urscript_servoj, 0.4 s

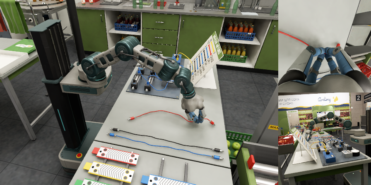R joints 51 -30 50 64 -13 42 32, 744 -282 895, 41 2 -91, 69 -67 29, 2, tips 0 -10 158, 10 0 159, 0 11 161, -10 0 160. Torso joints 568. Base. Camera 572 -1043 1584, -14 80 -59, 99 17 -1
servoj([0.8869, -0.5280, 0.8796, 1.1228, -0.2246, 0.7349, 0.5508])
rq_move(252)
set_thumb([0.000, -0.010, 0.158])
set_index([0.010, 0.000, 0.159])
set_middle([0.000, 0.011, 0.161])
set_ring([-0.010, 0.000, 0.160])
set_torso([0.568])
set_base([0.000, 0.000, 0.0000])

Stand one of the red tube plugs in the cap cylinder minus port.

servoj([0.9084, -0.5587, 0.8680, 1.2002, -0.1945, 0.7053, 0.5290])
rq_move(255)
set_thumb([0.000, -0.004, 0.153])
set_index([-0.001, 0.000, 0.151])
set_middle([0.000, -0.004, 0.151])
set_ring([0.002, 0.000, 0.151])
set_base([0.000, 0.000, 0.0001])
